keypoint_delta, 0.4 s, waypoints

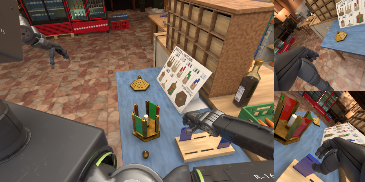R 199 554 450, -3 99 15, -17 -15 97, 20, tips 13 23 104, 20 56 105, 6 55 105, -8 34 56, -18 33 50. L -381 297 656, 0 100 0, -36 0 -93, 81, tips 13 10 103, 18 -89 104, 3 -90 105, -11 -90 102, -24 -88 86. Base. Camera 683, -4 60 80, 100 6 0

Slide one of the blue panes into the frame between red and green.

R501511499500500507501501498t500501500i500499500m500499500r500500500l500500500 L500500500501500500501500500 B500500500
